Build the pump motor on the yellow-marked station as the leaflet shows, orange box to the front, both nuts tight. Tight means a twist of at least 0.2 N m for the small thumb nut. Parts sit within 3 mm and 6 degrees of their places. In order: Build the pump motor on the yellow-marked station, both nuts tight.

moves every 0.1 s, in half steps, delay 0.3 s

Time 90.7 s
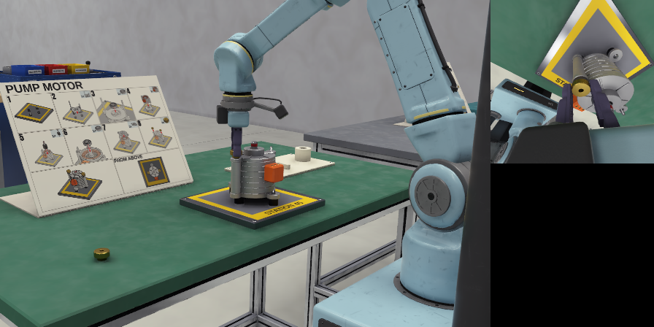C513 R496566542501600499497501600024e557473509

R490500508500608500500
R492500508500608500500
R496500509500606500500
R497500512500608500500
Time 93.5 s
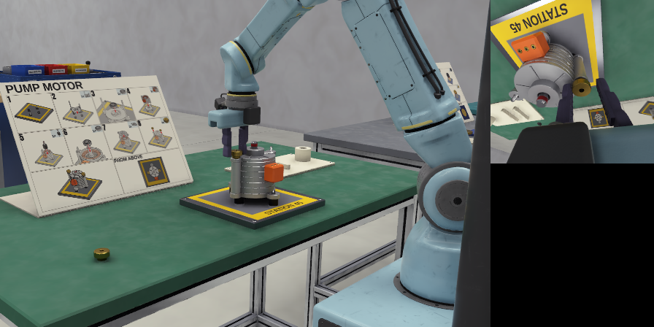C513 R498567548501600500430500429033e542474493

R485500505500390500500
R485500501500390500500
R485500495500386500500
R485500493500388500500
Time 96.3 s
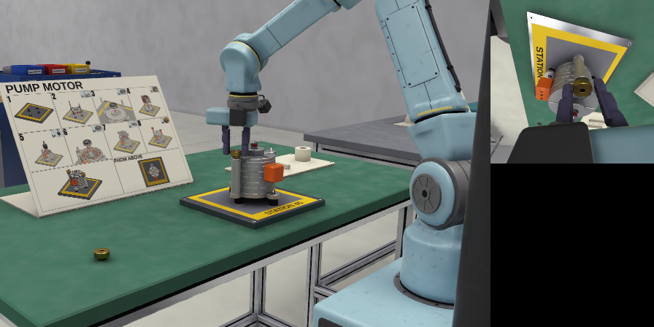C513 R499566544501600500405501532028e563474516

hold
hold
R500500500500514500500
R499500496500538500500
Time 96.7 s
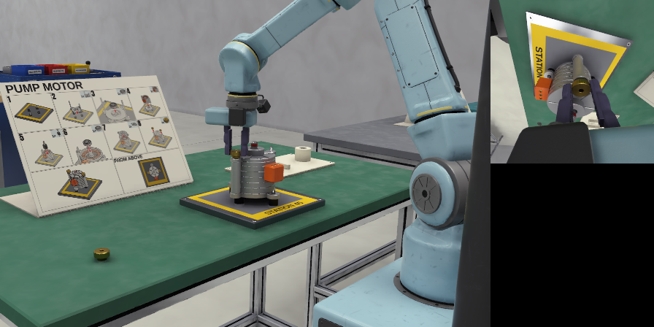C513 R499566545501600500405501532024e563474516

R497500495500562500500
R493500492500584500500
R492500492500598500500
R491500494500602500500
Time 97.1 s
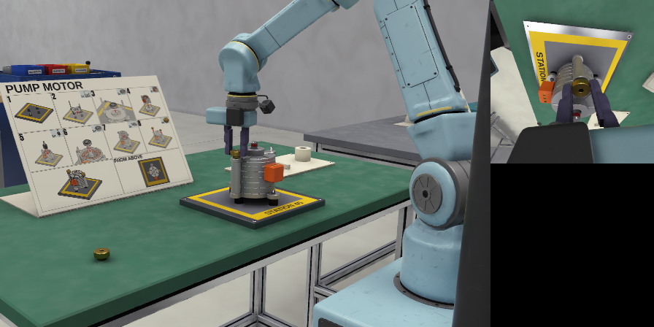C513 R498566544501600500413501550024e562474515

R489500495500606500500
R488500497500608500500
R488500499500606500500
R489500502500606500500
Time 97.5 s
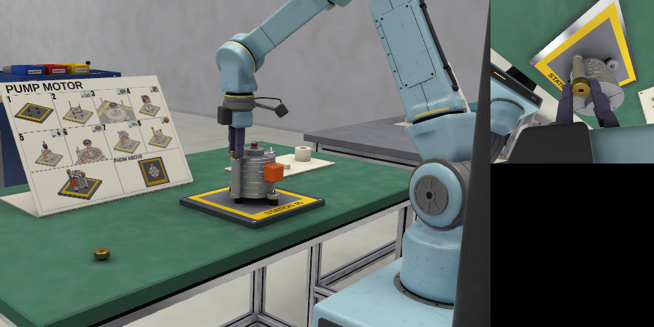C513 R497566543501600499470501596024e559473511

R489500504500606500500
R490500506500606500500
R492500508500608500500
R494500509500606500500
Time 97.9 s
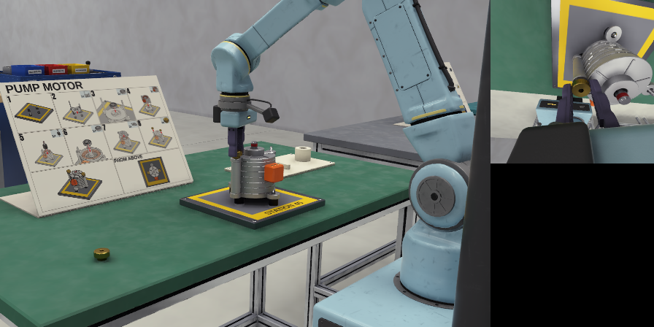C513 R494566543501600499549501587024e555473508

R495500511500610500500
R497500512500610500500
R500500510500608500500
R502500511500612500500e490504492
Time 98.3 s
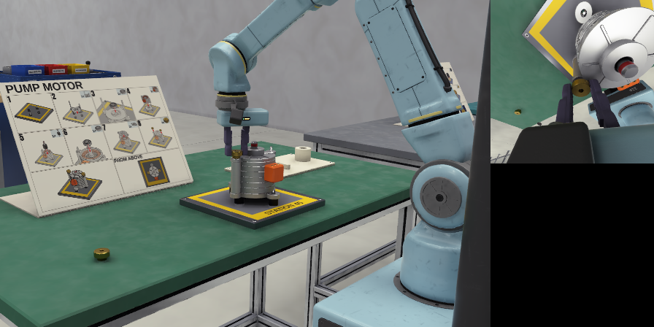C513 R493567545500600499597500523024e551473505

R504500509500612500500
R507500508500610500500
R509500506500614500500
R509500504500610500500
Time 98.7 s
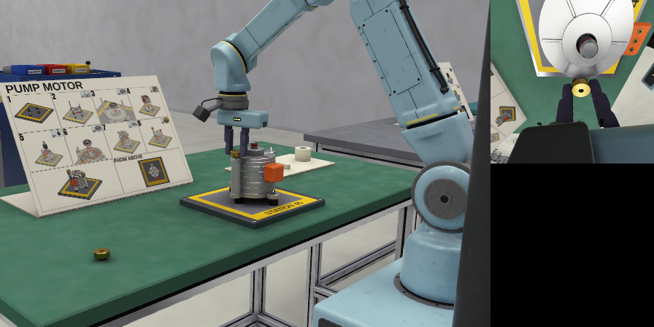C513 R493567547500600499582499442024e548474503

R510500502500610500500
R510500500500598500500
R506500499500572500500
R504500499500544500500
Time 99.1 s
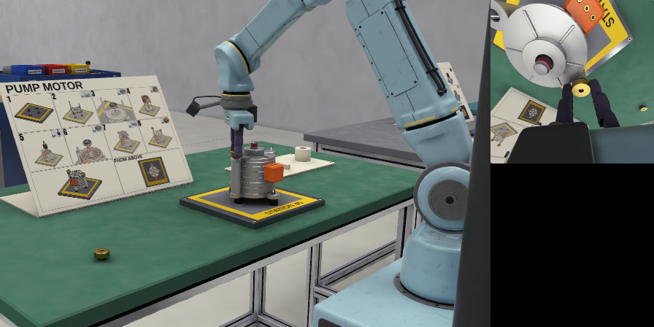C513 R496567548500600500510500400024e545474499

R502500500500518502500
hold
hold
R500500500500502500510
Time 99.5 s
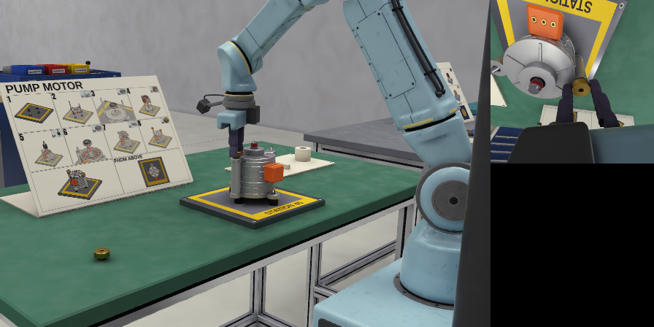C513 R497567548501600500466500406024e543474496

R500500500500502500508
hold
hold
hold
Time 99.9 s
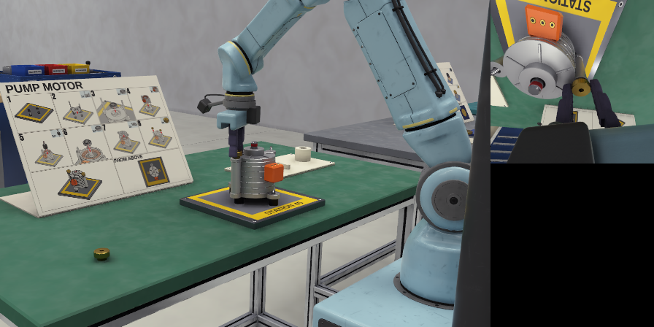C513 R497567548500600500465500406029e543474496

hold
R502480502
R498462500500498500500
R484460480500482500500
R464474457500464498500
R448496439500452500500
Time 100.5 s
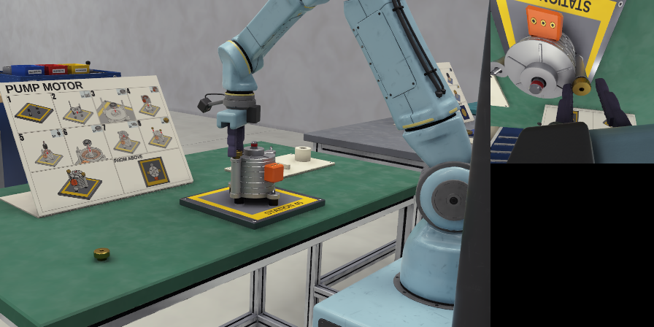C513 R497565549500600500465500406032e544474495

R440518429500444500500
R435530422500438500500
R437530423500438500503
R439530425500438500503
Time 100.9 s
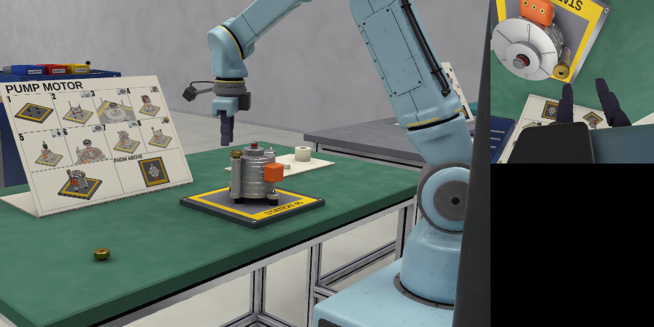C513 R490559540500600500488500401032e545473492

R435530424500438500500
R433530422500438500500
R436532420500438500500
R437532423500438500500
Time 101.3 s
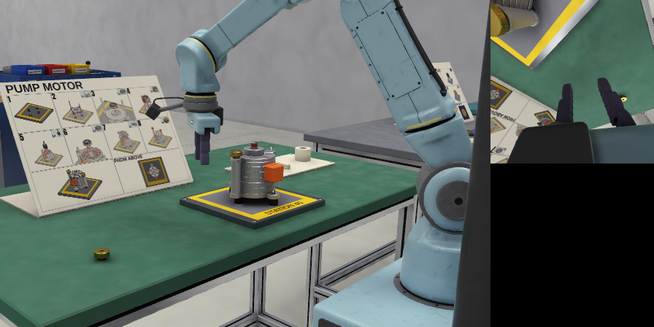C513 R476566524500600500535500406035e539475489

R437530425500438500500
R435530422500436500500
R435530422500438500500
R437530425500440502500
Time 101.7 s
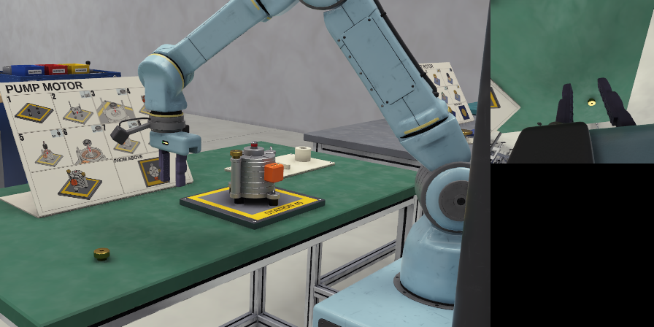C513 R462573506501600500574500433035e530481486

R437530423500440502503e453542492
R440530427500442500503
R446532437500448500500
R461532453500462500500
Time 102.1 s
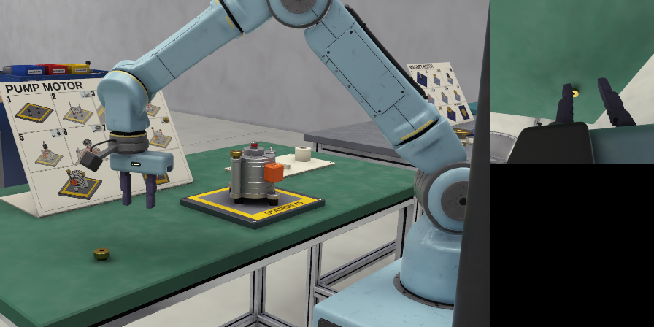C513 R448580489500600500597500475035e519489483

R478528471500478500500
R490516488500490502500
hold
hold
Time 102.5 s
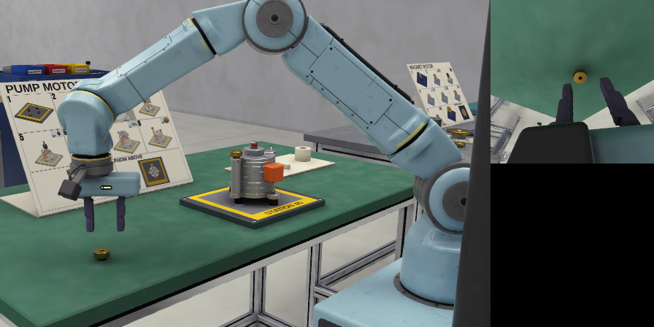C513 R436586476501600500599499513038e509499481

hold
R506518501500500498497
R510534500500500498495
R511538498
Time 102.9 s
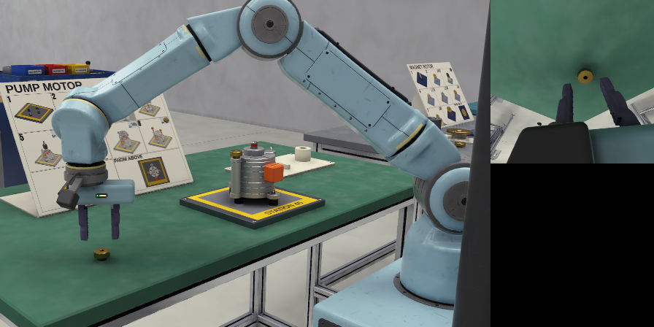C513 R435588474500600500598500517038e508500480

R506530499500500500497
R504518501
hold
R502500500
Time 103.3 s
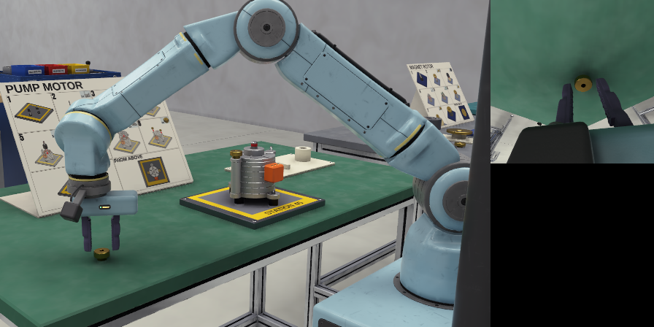C513 R437594474501600500598499517033e507501480

R500500500500500500470
hold
hold
hold
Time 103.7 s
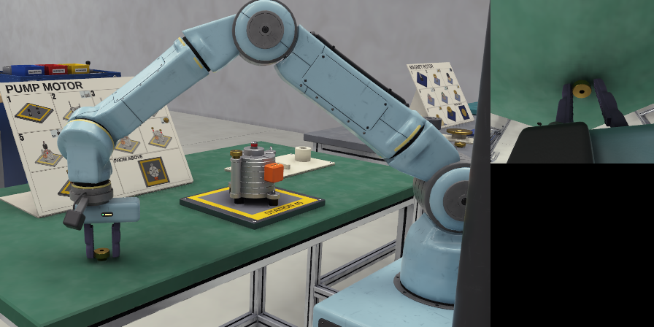C513 R437596474501600500598499517030e506502481

hold
hold
R507480506500496500500
R515460516500488500500
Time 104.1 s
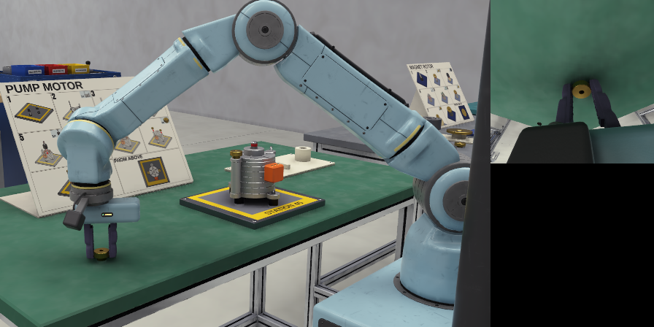C513 R437597474501600500598499517024e506502481

R535450538500474500500
R553452559500460500500
R563456569500452500500
R568460574500448498500
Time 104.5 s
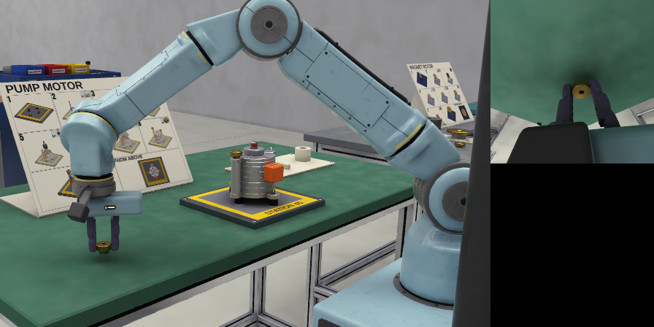C513 R439592475500600500598500522024e509499482

R567464576500446498500
R567464576500446500500
R568464574500446500500
R568464574500446498500
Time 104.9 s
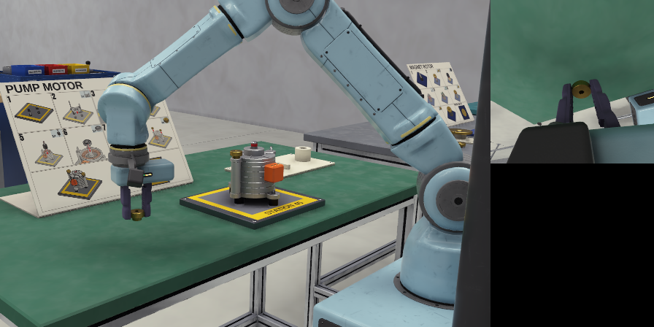C513 R452583490500600500584500554024e521488492

R569464577502446498500
R567464576502446500500
R568464574500446500500
R569464577500446500500e565480529
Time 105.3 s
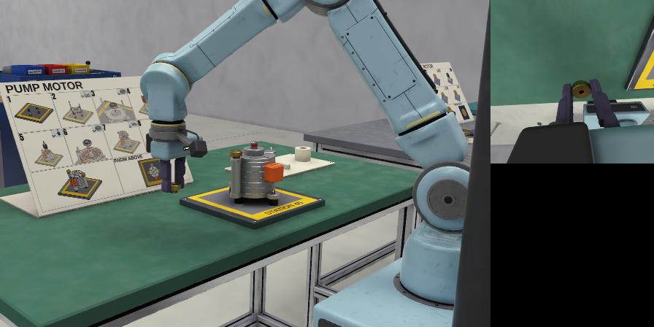C513 R467574507500600500555500584024e536480501

R569464577500446500500
R567464576500446500500
R568464574500446500500
R567464576500444500500
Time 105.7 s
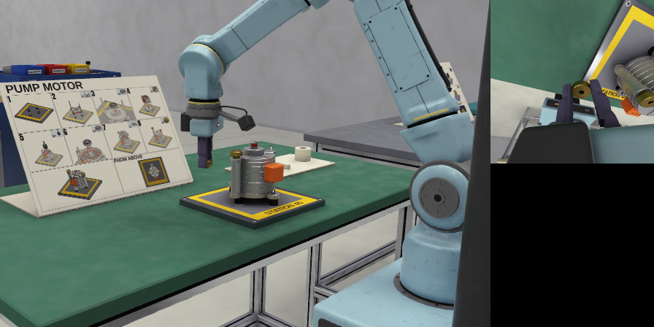C513 R482566524500600500516500599024e551474506

R567464576500446498500
R569464579500444498500
R568468574500446500500
R564474571500448500500
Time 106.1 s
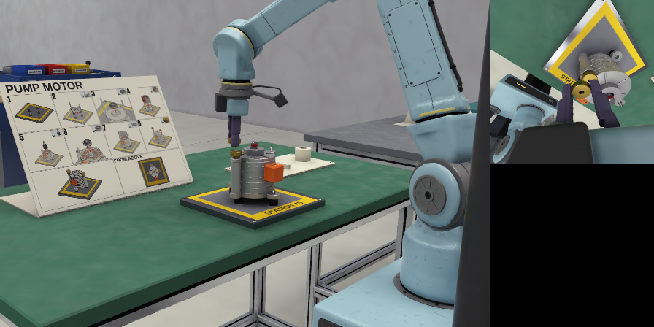C513 R497559540499600499475500597024e563471509

R556508561500454500500
R546542551500464500500
R526554530500478500500
R508546508
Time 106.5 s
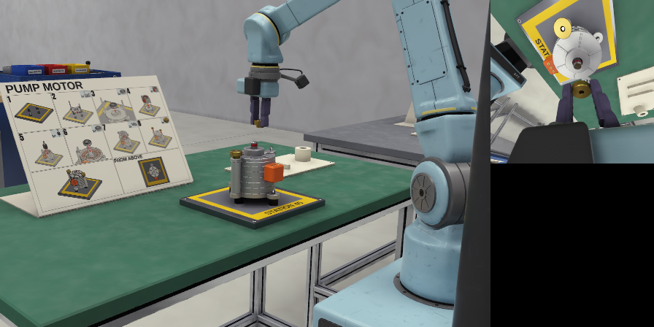C513 R512551557500600499439500579024e572470511

R500528500
hold
hold
hold
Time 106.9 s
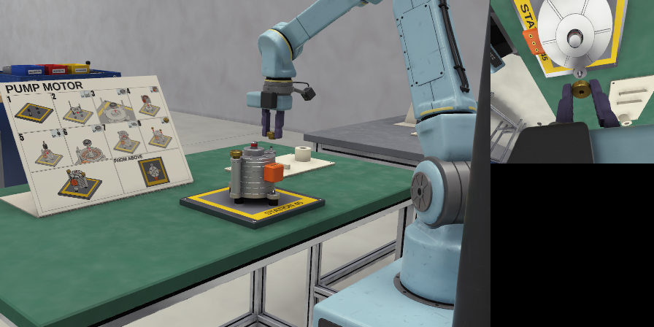C513 R518561564500600499425500567024e574472518

R500500500
R500504500
R498510500
R498512500500500498500
R498510500
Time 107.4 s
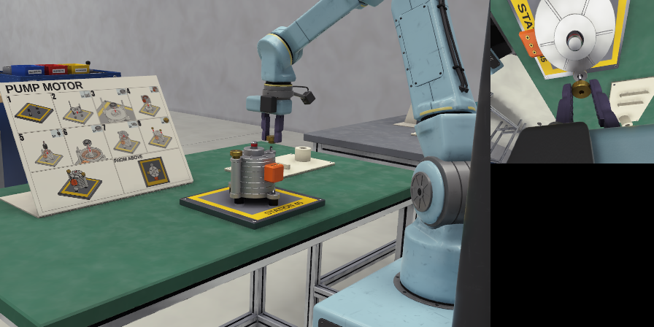C513 R518562564500600499425500567024e573473518

R498510500
R500512500
R500508500
hold
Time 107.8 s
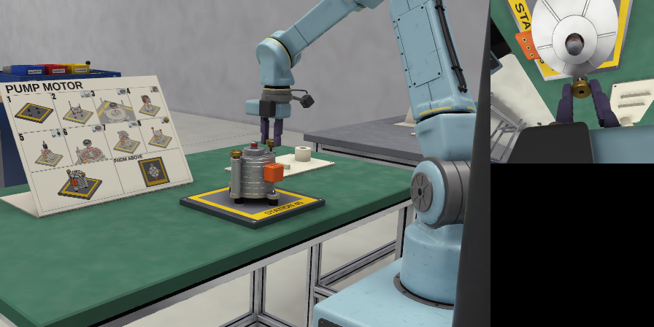C513 R518564564500600499425501567024e573473519

hold
R498502500500526500500
R495502497500554500500
R492502498500578500500
R490502498500596500500
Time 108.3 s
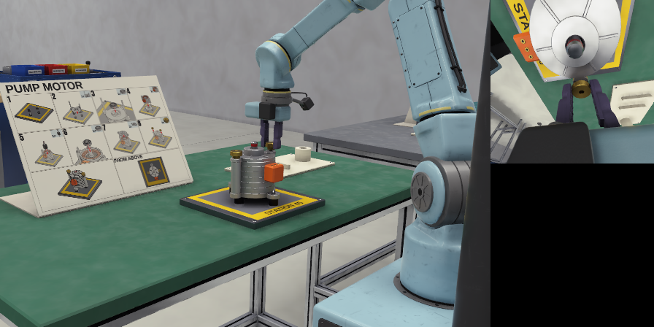C513 R518566564500600499425501567024e572474520

R488502499502602500500
R487502501502604500500
R489502504500604500500
R489502506500604500500
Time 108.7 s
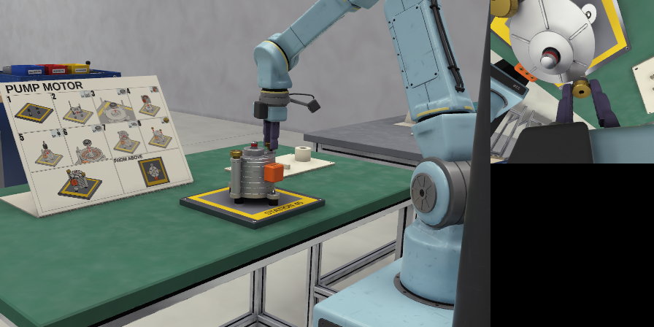C513 R516566563500600499472501596024e569473517

R490502506502606500500
R492502508502606500500
R494502509500608500500e482504498
R495502511500608500500e484504500
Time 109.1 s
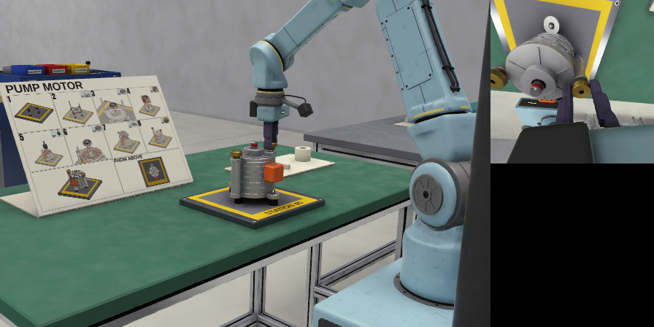C513 R514566564500600499550500587024e564473515

R497502512500610500500
R500502510500610500500
R502502511500610500500
R504502509500610500500
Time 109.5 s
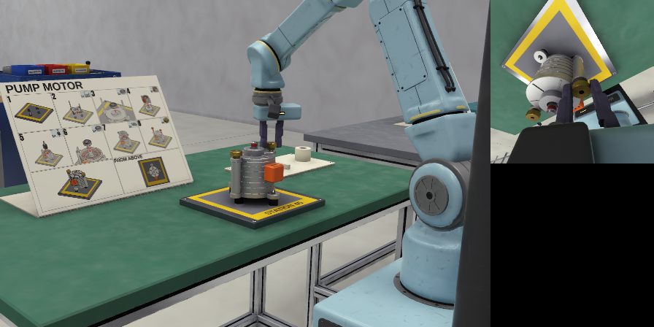C513 R512566566501600500597500523024e560474514

R507502508500608500500
R507502508500610500500
R509502504500608500500
R510502502500608500500
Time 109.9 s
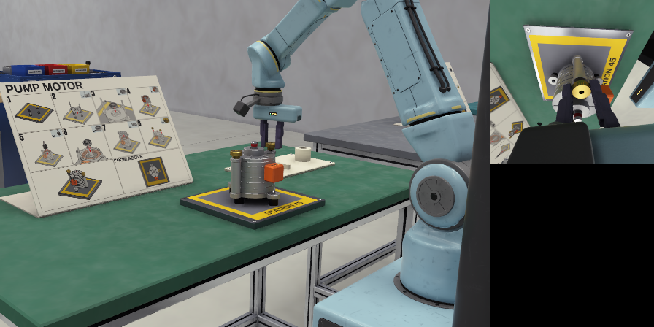C513 R513566568501600500582499443024e555474512

R510502500500610500500
R509502498502608500500
R509502496502608500500
R508502493500608500500
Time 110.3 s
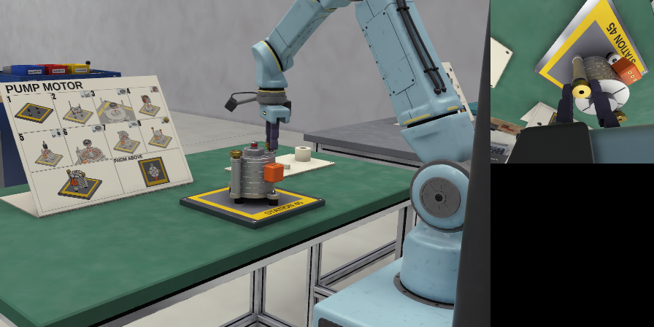C513 R515566569501600499512499401024e552475509

R506502493500596500500e491500486
R503502495502576500500
R501502496502546500500
hold
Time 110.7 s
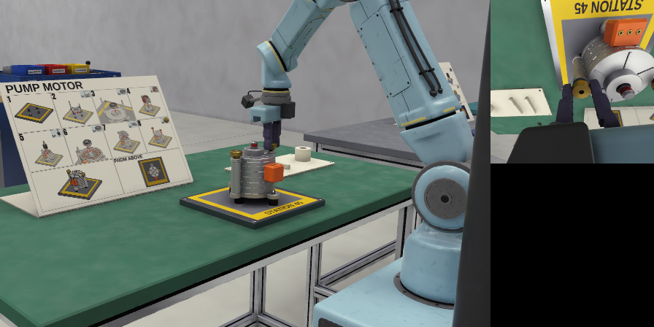C513 R518566568501600499435499424024e548475505

R500502500500502500500
hold
R500502502500500500510
R500502502500500500509
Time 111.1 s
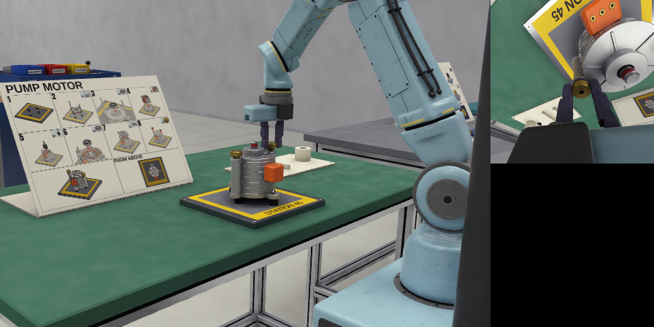C513 R518566567500600499412500453024e547475503

hold
hold
R500500498500498500500
R500498502500480500500
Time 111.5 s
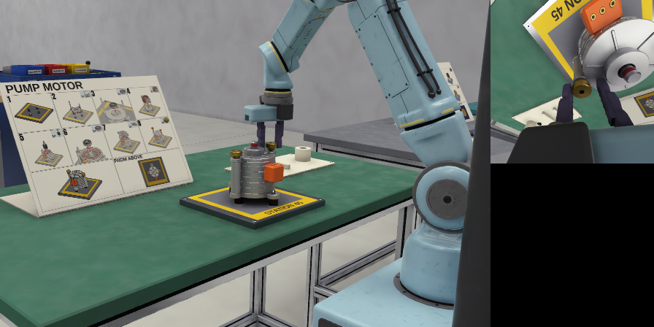C513 R518567567500600499412500453033e547475503

R500496510502454500500
R497496514502426500500
R494498511500404500500
R486500507498394500500
R485500505500392500500
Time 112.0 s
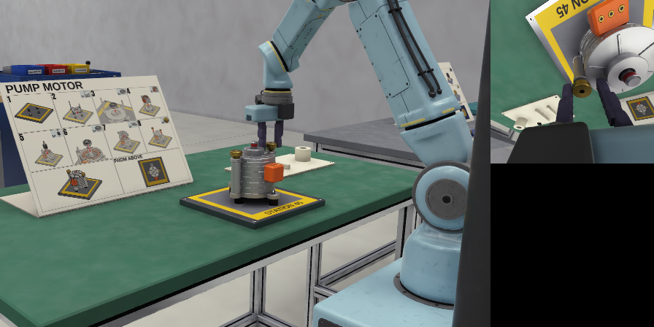C513 R518566568500600499421500439033e548475504

R485500503500392500500
R484500499500388500500
R484502497500386498500
R485500493500386498500
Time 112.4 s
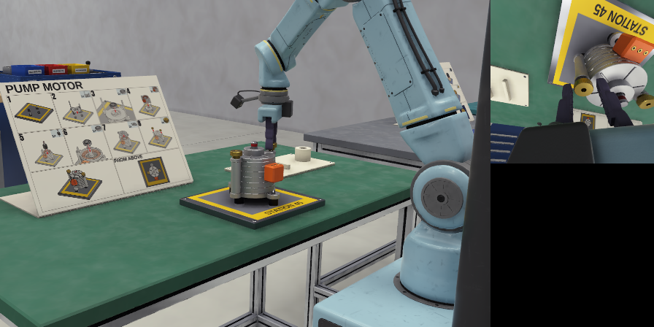C513 R516566570500600499487499401033e551475509

R488500489498386500500
R491500486500384500500
R495500485500386500500
R498498483500390500500
